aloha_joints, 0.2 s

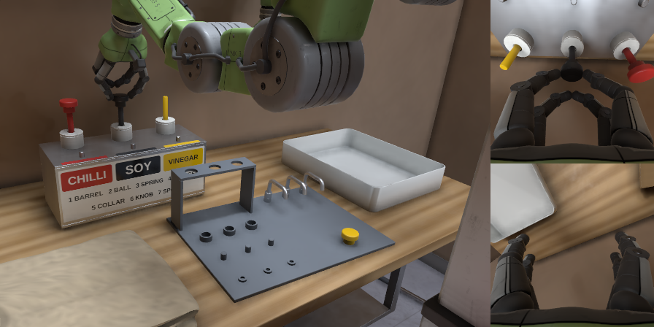R joints 3 71 13 5 145 109 75, 718 -233 258, 0 0 -100, 39 92 0, 126, tips 18 -74 147, 18 74 147, -18 74 147, -18 -74 147. L joints 1 10 61 43 33 -106 -57, 688 208 260, 44 1 -90, -1 100 0, 31, tips 19 23 146, 18 -25 147, -18 -7 142, -18 7 142. Torso joints 820. Base. Camera -247 537 501, 74 -55 -39, -57 -82 6
[0.018, 0.167, 1.068, 0.748, 0.584, -1.842, -1.001, 0.25, 0.019, 0.023, 0.146, 0.018, -0.025, 0.147, -0.018, -0.007, 0.142, -0.018, 0.007, 0.142, 0.057, 1.246, 0.221, 0.092, 2.537, 1.894, 1.303, 1.00, 0.018, -0.074, 0.147, 0.018, 0.074, 0.147, -0.018, 0.074, 0.147, -0.018, -0.074, 0.147, 0.820, 0.000, 0.000, 0.000]

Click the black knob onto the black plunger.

[0.018, 0.171, 1.064, 0.742, 0.583, -1.843, -1.000, 0.28, 0.019, 0.027, 0.146, 0.018, -0.027, 0.146, -0.018, -0.011, 0.142, -0.018, 0.012, 0.142, 0.057, 1.252, 0.209, 0.098, 2.538, 1.893, 1.304, 1.00, 0.018, -0.074, 0.147, 0.018, 0.074, 0.147, -0.018, 0.074, 0.147, -0.018, -0.074, 0.147, 0.820, 0.000, 0.000, 0.000]
